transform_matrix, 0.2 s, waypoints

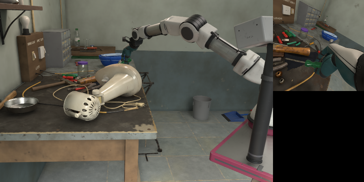R 1146 -132 158, 17 10 -98, 84 -53 9, 12, tips 15 33 123, 24 63 125, 3 58 124, -12 55 121. Camera 87 989 457, 62 -73 -30, -76 -65 3
matrix: 0.513 0.841 0.171 1.146 0.840 -0.533 0.104 -0.132 0.179 0.091 -0.980 0.158; gripper: 0.012; thumb: 0.015 0.033 0.123; index: 0.024 0.063 0.125; middle: 0.003 0.058 0.124; ring: -0.012 0.055 0.121

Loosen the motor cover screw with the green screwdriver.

matrix: 0.514 0.841 0.167 1.144 0.840 -0.533 0.103 -0.133 0.176 0.088 -0.981 0.163; gripper: 0.000; thumb: 0.019 0.069 0.105; index: 0.019 0.038 0.113; middle: 0.004 0.046 0.118; ring: -0.012 0.051 0.119
